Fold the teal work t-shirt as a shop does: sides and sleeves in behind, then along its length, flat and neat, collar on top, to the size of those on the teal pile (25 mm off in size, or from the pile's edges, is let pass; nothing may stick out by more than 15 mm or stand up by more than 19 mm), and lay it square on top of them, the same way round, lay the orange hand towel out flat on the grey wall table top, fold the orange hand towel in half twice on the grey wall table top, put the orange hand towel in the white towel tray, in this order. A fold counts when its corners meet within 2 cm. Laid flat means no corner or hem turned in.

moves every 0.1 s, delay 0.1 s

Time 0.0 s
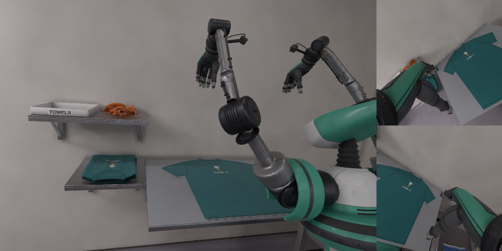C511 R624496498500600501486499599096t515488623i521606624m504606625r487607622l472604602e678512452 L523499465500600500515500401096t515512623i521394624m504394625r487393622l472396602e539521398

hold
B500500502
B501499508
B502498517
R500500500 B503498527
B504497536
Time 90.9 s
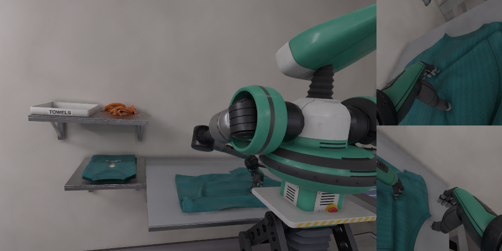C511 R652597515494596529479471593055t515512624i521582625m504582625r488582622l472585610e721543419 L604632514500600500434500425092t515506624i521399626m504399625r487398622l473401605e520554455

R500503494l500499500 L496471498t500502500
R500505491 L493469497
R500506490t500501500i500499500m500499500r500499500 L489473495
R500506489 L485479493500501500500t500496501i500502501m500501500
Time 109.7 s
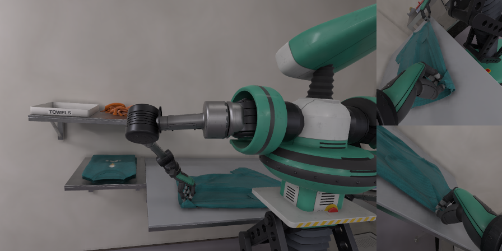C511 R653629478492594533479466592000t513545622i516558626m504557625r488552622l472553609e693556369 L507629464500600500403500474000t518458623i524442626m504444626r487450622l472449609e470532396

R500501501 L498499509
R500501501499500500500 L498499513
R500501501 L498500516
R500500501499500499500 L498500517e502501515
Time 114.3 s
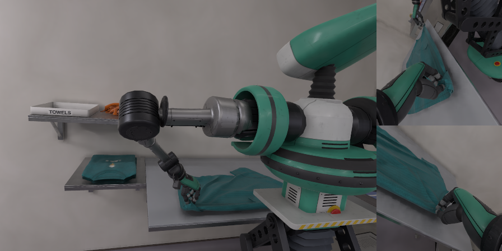C511 R654622477494596528479471593000t513545622i516558626m503557625r488551622l472553609e702553369 L511622447495597523403501474000t518458623i524442626m504444626r487450622l472449609e474523368

B443500499
B446501499
B457501499
B472500500
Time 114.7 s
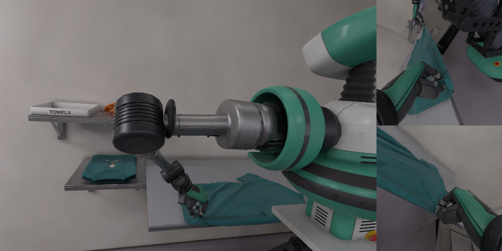C511 R660621453493595529479470593000t513545622i516558626m503557625r488551622l472553609e707553348 L517621423494597524403501474000t518458623i524442626m504444626r487450622l472449609e478523346

hold
hold
hold
hold
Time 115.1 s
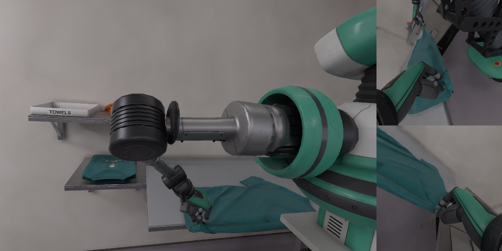C511 R661621447493595529479470593000t513545622i516558626m503557625r488551622l472553609e709553341 L518621416494597524403501474000t518458623i524442626m504444626r487450622l472449609e480523340

R500499498
hold
hold
hold
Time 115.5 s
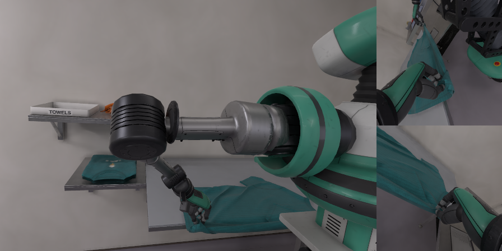C511 R661621447494596529479470593000t513545622i516558626m503557625r488551622l472553609e709553341 L518621416495597524403501474000t518458623i524442626m504444626r487450622l472449609e480523340

hold
hold
hold
R500503499 L500502499
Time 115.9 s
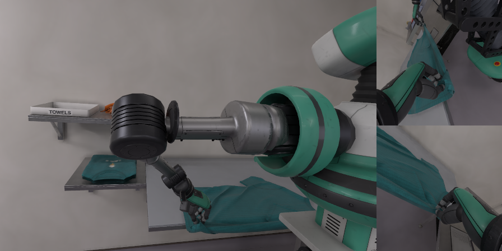C511 R661621447494596529479471593000t513545622i516558626m503557625r488551622l472553609e709553341 L518621417495597524403501474000t518458623i524442626m504444626r487450622l472449609e480523340

R500507500 L500505499
R499514501499500500500 L500511500
R499521501 L500516500501500500500
R499529502498500499500 L500523499
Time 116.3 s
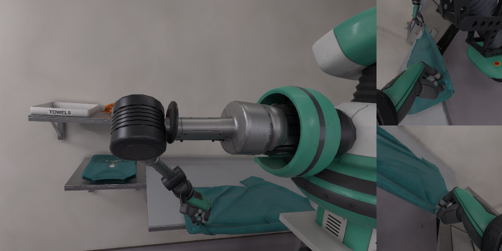C511 R661624447493596528479471593000t513545622i516558626m503557625r488551622l472553609e708555341 L518623417495597524403501474000t518458623i524442626m504444626r487450622l472449609e480523341

R499535501 L501527498
R499538501498500500500 L501529498501500501500
R499539501498500500500 L501530499
R499539502498499500500 L500531499502500500500
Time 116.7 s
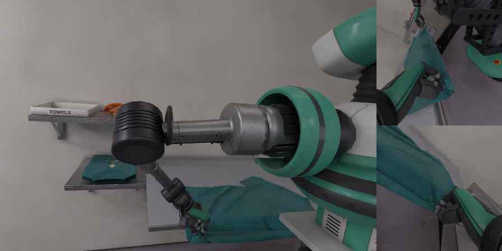C511 R661638448494596526479473594000t513545622i516558626m504557625r488551622l472553609e704563343 L518634416494597525403501474000t518458623i524442626m504444626r487450622l472449609e479527347

R499540502498499500500 L500531499
R499540501497500499500 L500531498
R498540501 L501530498501500501500
R499538501498500499500 L501530498
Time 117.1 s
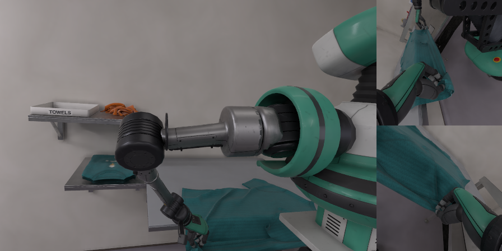C511 R661654449495597523478476595000t513545622i516558626m504557625r488551622l472553609e699571347 L518646416494596526403501474000t518458623i524442626m504444626r487450622l472449609e478534354

R499537501498500500500 L501529498502500500500
R499532501498500500500 L501525499
R499526501 L501520499
R500517501499500500500 L500513500e504513498
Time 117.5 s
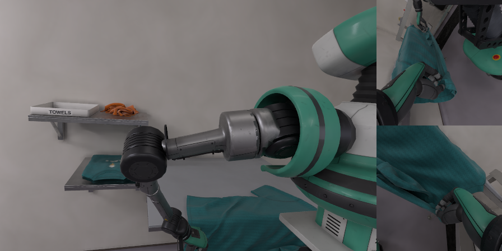C511 R660669449495598520478479595000t513545622i516558626m504557625r488551622l472553609e693578352 L518658415494596528403501474000t518458623i524442626m504444626r487450622l472449609e480542358

R499510501 L500508499
R500504500
hold
hold
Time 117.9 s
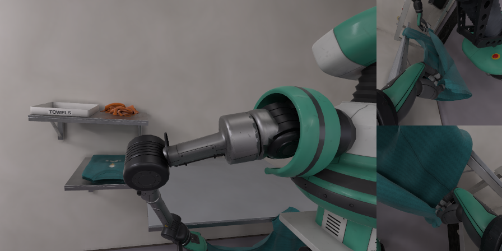C511 R660675449495598519478480596000t513545622i516558626m504557625r488551622l472553609e691581354 L518662415494596528403501475000t518458623i524442626m504444626r487450622l472449609e481546358

L500500500500499500500
hold
hold
hold
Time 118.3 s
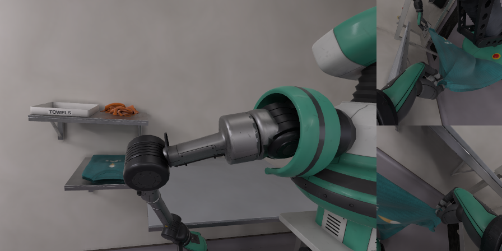C511 R660675449495598519478480596000t513545622i516558626m504557625r488551622l472553609e691581354 L518662415493596528404501474000t518458623i524442626m504444626r487450622l472449609e481546357

hold
hold
L500499499
hold
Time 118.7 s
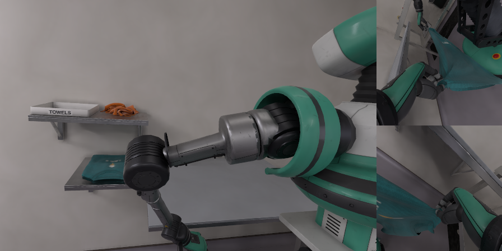C511 R660675449495598519478480596000t513545622i516558626m504557625r488551622l472553609e691581354 L518662415493596528404501474000t518458623i524442626m504444626r487450622l472449609e481546357

hold
hold
hold
hold
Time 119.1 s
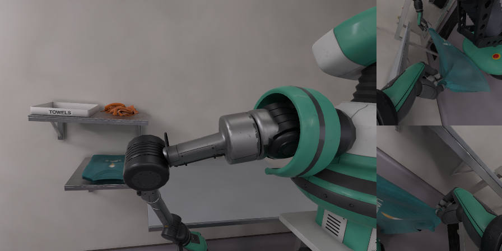C511 R660675449495598519478480596000t513545622i516558626m504557625r488551622l472553609e691581354 L519662415493596528404501474000t518458623i524442626m504444626r487450622l472449609e481546357

hold
hold
hold
hold
